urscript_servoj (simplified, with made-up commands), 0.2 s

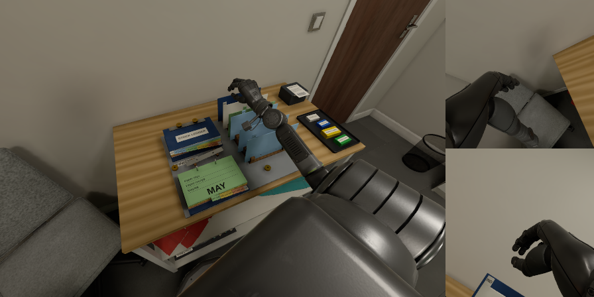R joints -3 36 18 99 79 -9 -43, 530 -474 254, 88 -5 -47, 47 -1 88, 8, tips 15 35 124, 23 58 126, 6 59 126, -10 40 66, -21 39 60. L joints 86 34 -50 97 58 -106 47, 525 172 441, 0 0 -100, -100 0 0, 96, tips 15 12 123, 21 -106 124, 4 -106 125, -13 -107 122, -28 -104 102. Torso joints 375. Base. Head -38 50. Camera 53 -49 662, 50 -40 -77, -62 -79 0
right: servoj([-0.0482, 0.6205, 0.3093, 1.7366, 1.3786, -0.1507, -0.7454])
right: rq_move(233)
right: set_thumb([0.015, 0.035, 0.124])
right: set_index([0.023, 0.058, 0.126])
right: set_middle([0.006, 0.059, 0.126])
right: set_ring([-0.010, 0.040, 0.066])
right: set_little([-0.021, 0.039, 0.060])
left: servoj([1.5072, 0.5862, -0.8748, 1.6937, 1.0057, -1.8471, 0.8192])
left: rq_move(0)
left: set_thumb([0.015, 0.012, 0.123])
left: set_index([0.021, -0.106, 0.124])
left: set_middle([0.004, -0.106, 0.125])
left: set_ring([-0.013, -0.107, 0.122])
left: set_little([-0.028, -0.104, 0.102])
set_torso([0.375])
set_base([0.000, 0.000, 0.0000])
set_head([-0.6642, 0.8732])

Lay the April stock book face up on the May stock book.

right: servoj([0.0315, 0.6937, 0.3627, 1.6221, 1.2391, -0.3777, -0.5718])
right: rq_move(234)
right: set_index([0.023, 0.057, 0.126])
left: servoj([1.5062, 0.5864, -0.8749, 1.6944, 1.0055, -1.8467, 0.8195])
